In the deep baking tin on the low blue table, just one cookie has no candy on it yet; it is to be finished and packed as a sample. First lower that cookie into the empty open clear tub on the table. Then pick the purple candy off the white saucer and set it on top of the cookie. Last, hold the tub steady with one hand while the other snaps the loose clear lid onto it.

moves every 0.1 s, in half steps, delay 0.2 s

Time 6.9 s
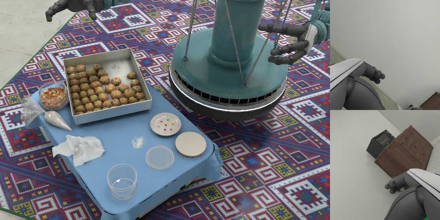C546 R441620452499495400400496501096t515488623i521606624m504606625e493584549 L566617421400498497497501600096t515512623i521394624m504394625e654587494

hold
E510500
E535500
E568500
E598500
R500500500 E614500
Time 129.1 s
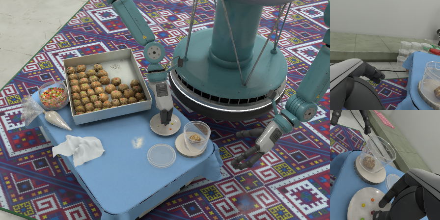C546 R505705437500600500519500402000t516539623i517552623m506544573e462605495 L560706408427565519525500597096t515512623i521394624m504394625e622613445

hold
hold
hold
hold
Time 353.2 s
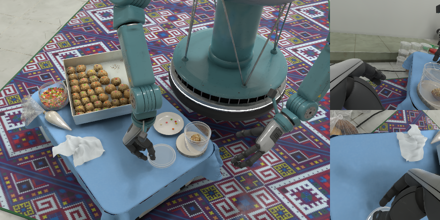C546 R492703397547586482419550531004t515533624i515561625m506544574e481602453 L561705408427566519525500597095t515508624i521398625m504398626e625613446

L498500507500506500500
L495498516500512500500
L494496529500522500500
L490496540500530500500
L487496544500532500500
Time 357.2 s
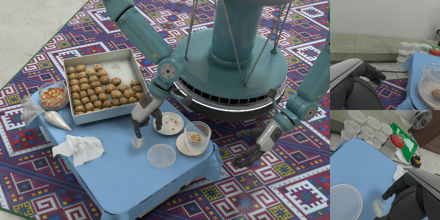C546 R493696417513599506409514461050t515504627i514594627m506544574e466602463 L560705408427565519525500597095t515508624i521398625m504398626e625613446

hold
hold
Rt500502501i500499500
R501500502500498500500t500511502i500494502
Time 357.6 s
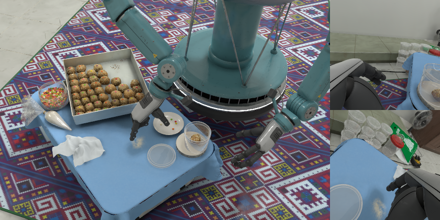C546 R493696417513599506409514461072t515488623i515605624m506544574e466602463 L561705408427565519525500597095t515508624i521398625m504398626e625613446

R502500503498496501500t500516501i500489501
R506502508498492501500t500512501i499485498
R507504512498488501500t501508500
R509504516497484502500i500490490
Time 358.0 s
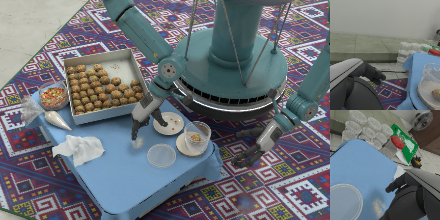C546 R493696417512599505410513458053t515500625i515593625m506544574e466602464 L561705408427565519525500597095t515508624i521398625m504398626e625613446

R510504517495482504500i501489484
R511504519496478505500t500503494i502489486
R514506522496476505500t500509488i502490492
R516506525495474506500t500512483i501490498
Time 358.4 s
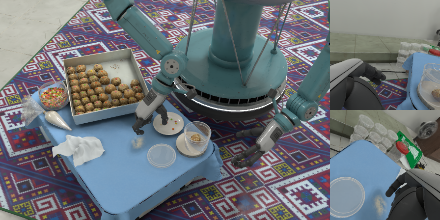C546 R495697421509600504417510446042t516504624i516578610m506544574e465602466 L560705408427565519525500597095t515508624i521398625m504398626e625613446

R520506527494472505500t500511486i501489500
R522504526494470505500t500510492i501488500e498500507
R522502526495468506500t501509497i501495500e498500504
R524500527493466508500t501511499i500494500e498502507
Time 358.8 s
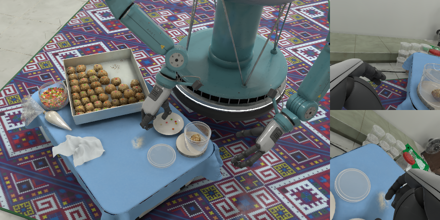C546 R499698426504600501429504430021t516518607i517566608m506544574e465603469 L561705408427565519525500597095t515508624i521398625m504398626e625613446

R528500529493466508500t501509500i500497500e499504508
R530498528495466506500t501508500e500502507
R533496525494466505500t500504500i500498499e501500504
R534494522495466504500t500501498i501494497m500500499
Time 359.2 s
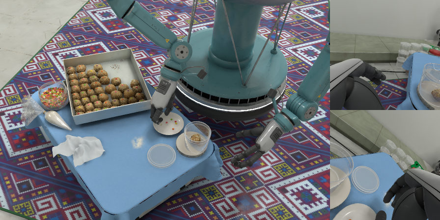C546 R505698432499600497449497414008t517529607i518561608m506543574e465603470 L561705408427565519525500597095t515508624i521398625m504398626e625613446

R534492520497468502500t500498500i500499500m499500500
R536494516497468500500t500503500m500500501
R537498513497470500500t501505499i501497499m500500499
R536504508498470501500t500501500i500501500m500500501
